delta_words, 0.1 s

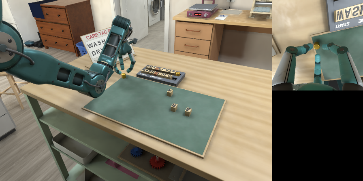R -90 439 857, 0 100 0, 26 0 -97, 32, tips 0 -24 153, 20 12 152, -22 13 153. Base. Camera 494, -3 55 83, 100 6 0

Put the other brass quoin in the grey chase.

R right 1 down 12 tipaway 0 open 1t500500500i500500500m500500500
